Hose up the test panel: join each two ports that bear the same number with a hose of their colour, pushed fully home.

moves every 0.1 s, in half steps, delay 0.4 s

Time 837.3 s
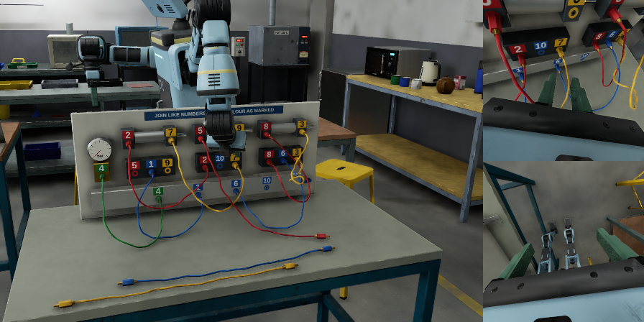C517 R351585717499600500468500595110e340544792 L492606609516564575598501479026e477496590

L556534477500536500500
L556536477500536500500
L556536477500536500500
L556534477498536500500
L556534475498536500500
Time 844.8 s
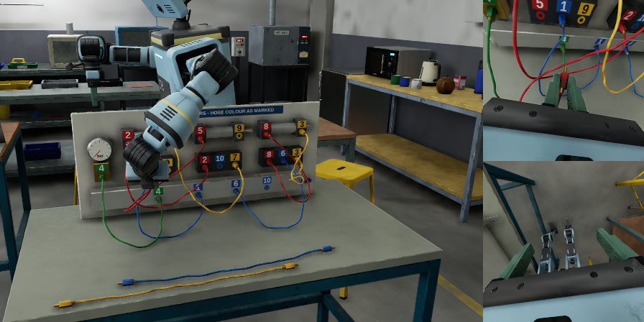C517 R351585717499600500468500595110e340544792 L431618578493564576600500510014e480534575

L477508554498494500500
L487504537
L494500520500500500500
hold
hold
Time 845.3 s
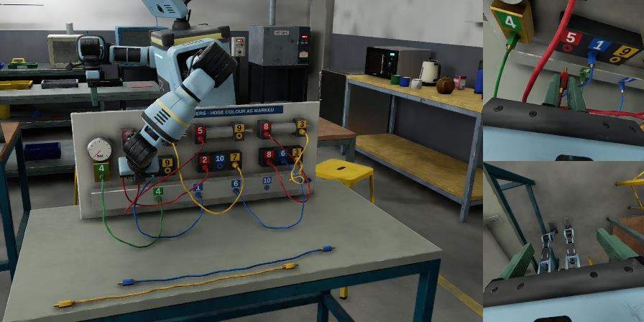C517 R351585717499600500468500595110e340544792 L416621599476564573595500531014e480531576

L500502500
hold
L500500500
hold
hold
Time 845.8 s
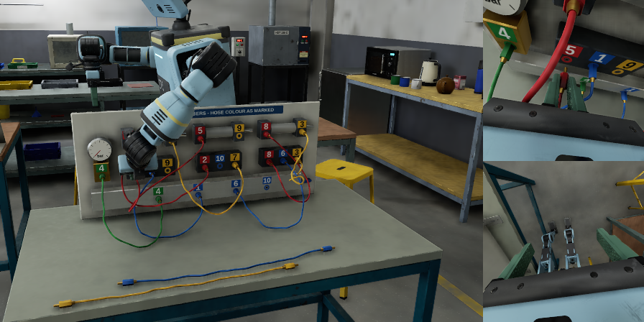C517 R351585717499600500468500595110e340544792 L414622604476564573595500532014e479531576

L497500506500498500500
L495500512502496502500
L495498512
L497498512
L495500512
L495500514
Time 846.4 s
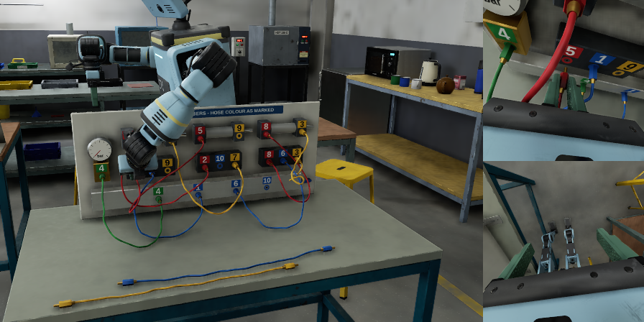C517 R351585717499600500468500595110e340544792 L414622605475564572594500533014e479531576

L497500514
L497500514
L497500510
L497498508502502500500
hold
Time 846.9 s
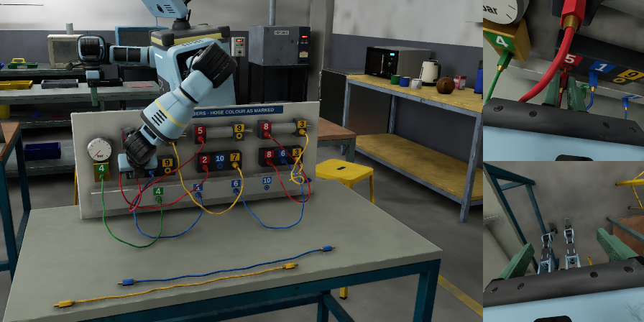C517 R351585717499600500468500595110e340544792 L412622609474563573594500534014e480531576

hold
hold
L494496522506500501500
L491494537508500503500
L490494541510500503500
L490492545512500503500
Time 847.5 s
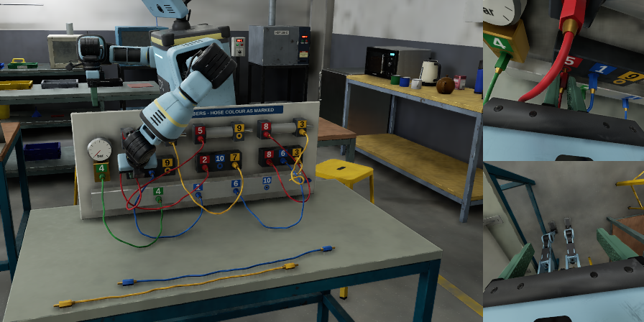C517 R351585717499600500468500595110e340544792 L412622609475564573594500533014e479532576

L490492547
L490492549510502503500
L490492545
L490492543512502503500
hold
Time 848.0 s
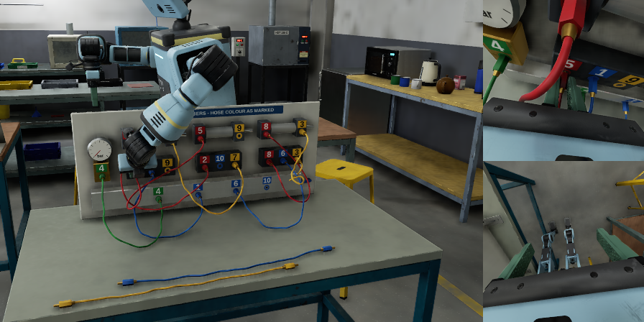C517 R352585716499600500468500595110e340544792 L412622611474563573594500534014e480532575

hold
L488492549
L487492553
L487492555
L487492553512502503500
L491494533506502503500
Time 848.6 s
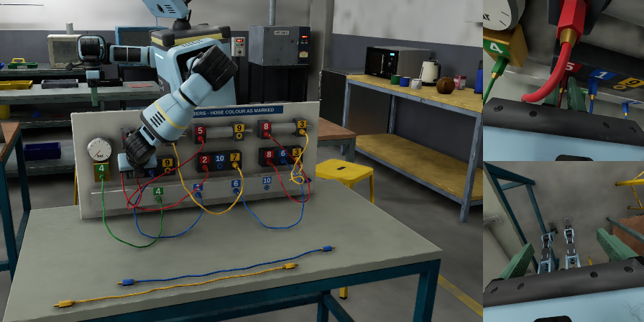C517 R352585716499600500468500595110e340544792 L412622612474563573594499534014e479532576

L497496514502500502500
L498496504500500502500
L498498498500500502500
L498498498500500502500
hold
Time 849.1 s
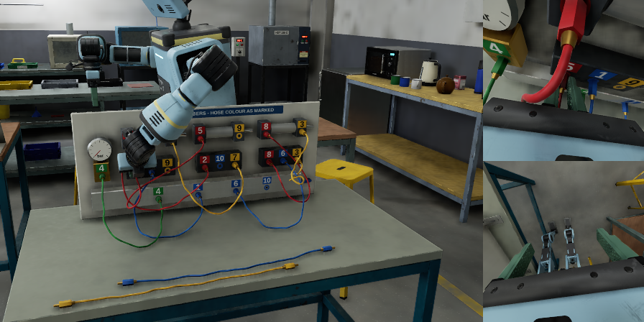C517 R352585716499600500468500595110e340544792 L412622612475564573594499533014e479532576

hold
hold
L498498500500500502512
L498498502
L500498502502500500500
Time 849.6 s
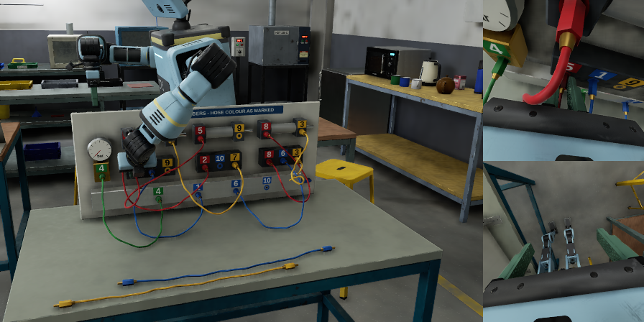C517 R351585718499600500468500595110e340544792 L412622612474564572594500534014e479532576

L500498498
L505486484
L513474465
L523466440498504500500
L531464420500508500500
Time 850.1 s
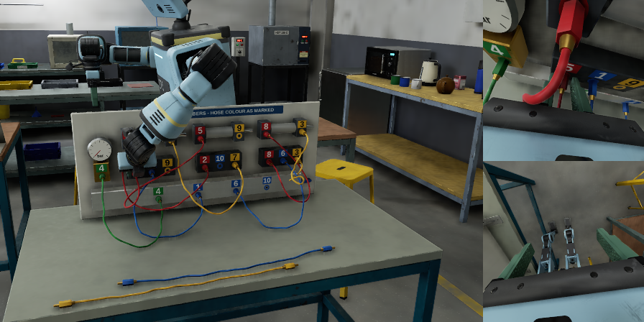C517 R351585717499600500468500595110e340544792 L411622612474563573594500534026e479532576

L538470409500510500500
L542478407500512500500
L550486412500516498500
L561494419500522498500
L578504432500526500500
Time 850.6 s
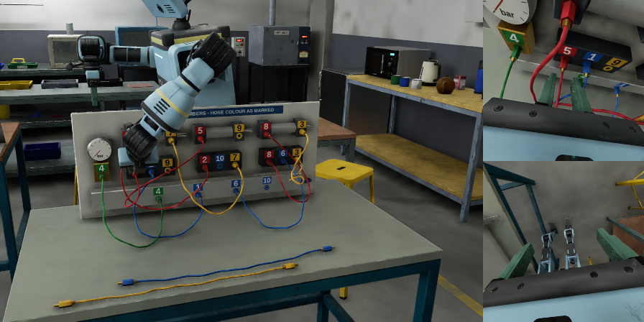C517 R351585718499600500468500595110e340544792 L417614597476564573595501530026e480525577

L593514450500530500500
L601522468502534498500
L604526483502534498500
L607530489500534500500
L607528491498536500500
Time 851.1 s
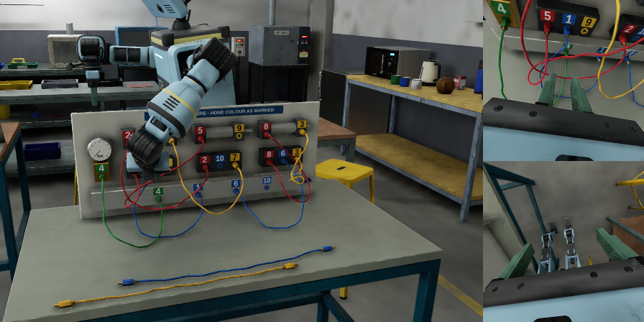C517 R351585717499600500468500595110e340544792 L434612575491564576599501511026e480528577

L605528491500536498500
L605528491500536498500
L605530491500534500500
L605528489500534500500
L605528489500534500500
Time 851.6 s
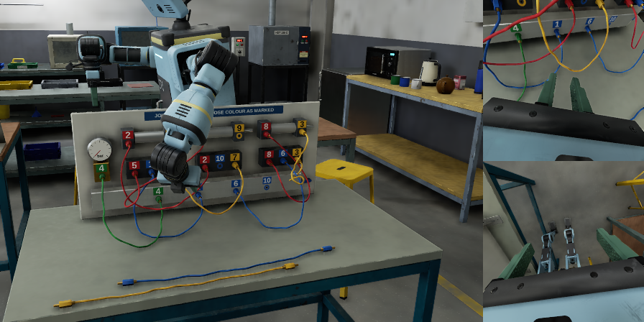C517 R351585717499600500468500595110e340544792 L463619570516564575598501479026e481530576

L605528491500534500500
L605528491500536500500
L603528489500536500503
L603526489500534500500
L605526489500534500500
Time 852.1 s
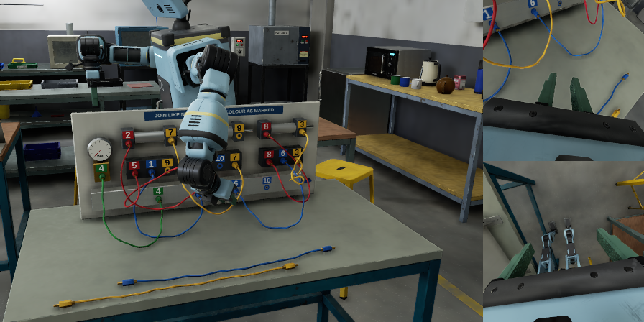C517 R351585717499600500468500595110e340544792 L492628567539564566586501449026e482531576

L603528489500534500500
L603528489500534500500
L603528489500534500500
L601528489498534500500
L589524490498530500500
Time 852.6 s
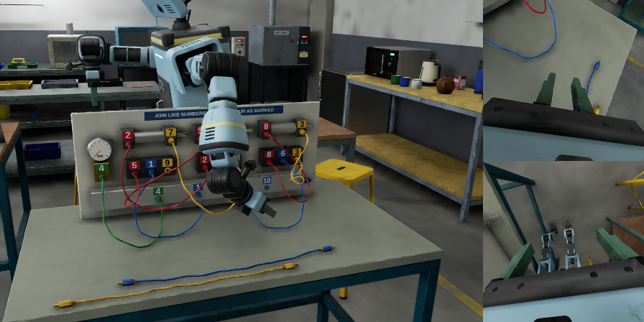C517 R351585717499600500468500595110e340544792 L521636564558564550565501424029e483534576

L575520492500526500500
L555516495500520500500
L539512495500514500500
L520506496
hold
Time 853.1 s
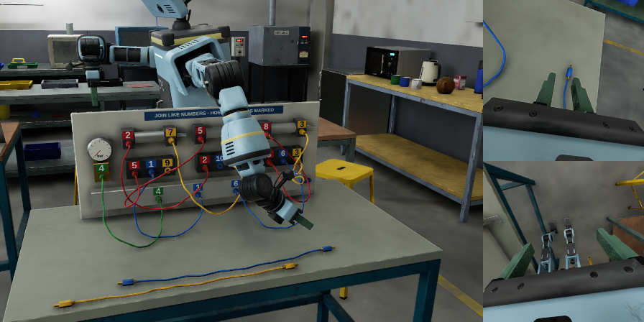C517 R351585717499600500468500595110e340544792 L548643561570564530539500408029e486541576

hold
hold
L508514503
L520534506
L529556509500502500500
L531568509
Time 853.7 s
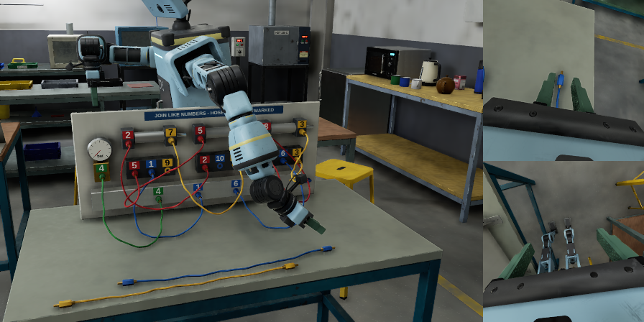C517 R351585717499600500468500595110e340544792 L555646561573564524531500405029e488545577

L521560508
L510542503
L502526500
L500516500
L498508498
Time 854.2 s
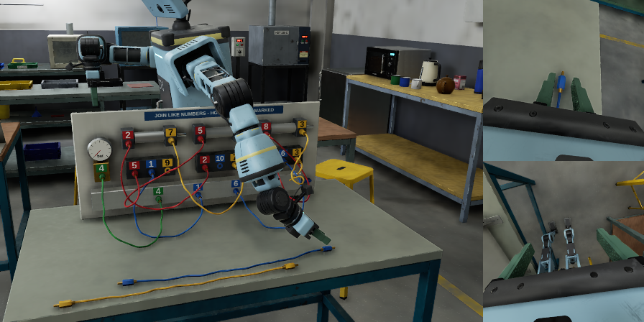C517 R351585717499600500468500595110e340544792 L561657562573564524531501405029e493556580

hold
hold
L500506500500500502471
hold
L500504500
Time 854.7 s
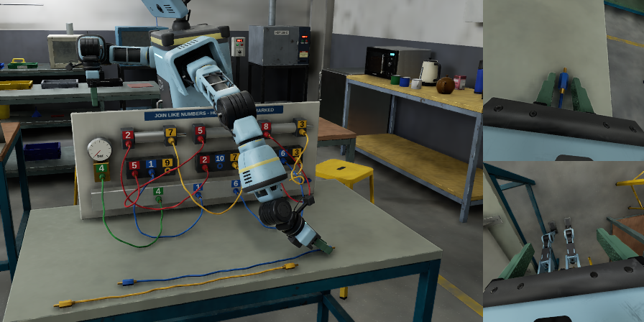C517 R351585718499600499468500595110e340544792 L562663563573564524531500405029e495564582

hold
L497504506
hold
hold
hold
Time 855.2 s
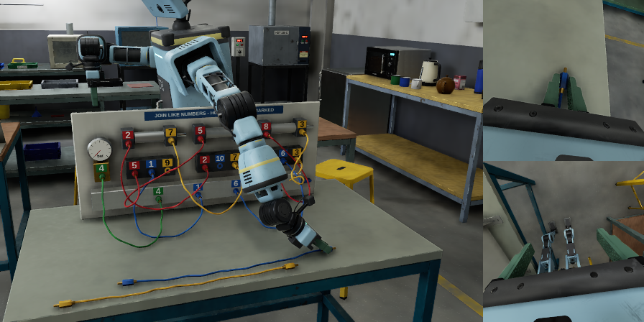C517 R351585717499600500468500595110e340544792 L562663562573564523530500405014e495563582

L496482504
L490460505500496502500
L475448508500486500500
L462454519500472500500
L458466525500466500500
L458478527500464500500
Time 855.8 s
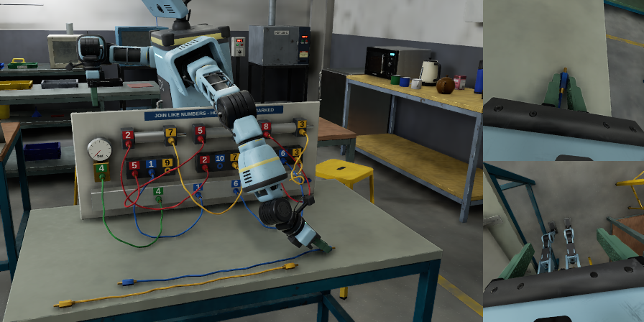C517 R351585717499600500468500595110e340544792 L562662562573564524531500405014e495562581

L458486527500464500500
L460490527500464500500
L459490529500462500500
L459492529500464500500
L459492529500464500500
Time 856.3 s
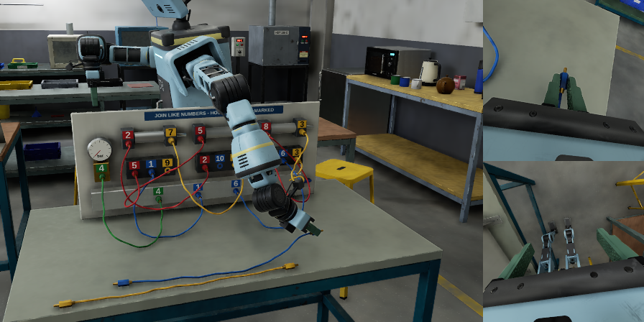C517 R351585717499600500468500595110e340544792 L552651567565565540552500415014e490551578

L459492531500464500500
L461494533500464500500
L463494537500464500500
L462494541500464500500
L462494543500464500500
